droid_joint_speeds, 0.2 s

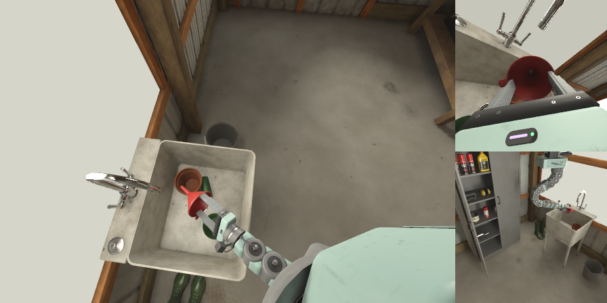R joints 13 -21 7 36 -60 -5 16, 363 -70 985, 92 -25 -31, 9 -63 77, 83. Torso joints 431. Base. Camera 244 -50 1733, 16 -33 -93, -90 -43 0

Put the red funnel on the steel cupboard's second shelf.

[-0.12, -0.01, -0.13, 0.00, -0.06, 0.03, -0.09, 0.00, 0.004, 0.000, 0.000, 0.00]
